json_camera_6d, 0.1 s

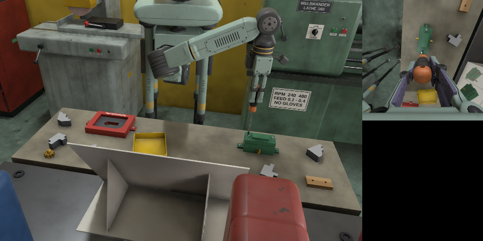R 251 -89 1025, -3 85 53, -1 53 -85, 31. Base. Camera 1594, 3 -84 -54
{"arm": {"position": [0.251, -0.089, 1.025], "rotation": [1.000, 0.031, 0.006, -0.011, 0.533, -0.846], "gripper": 0.031}, "base": [0.000, 0.000, 0.000]}

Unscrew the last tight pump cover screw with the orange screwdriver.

{"arm": {"position": [0.251, -0.085, 1.025], "rotation": [0.864, -0.242, 0.442, 0.503, 0.476, -0.722], "gripper": 0.022}, "base": [0.000, 0.000, 0.000]}
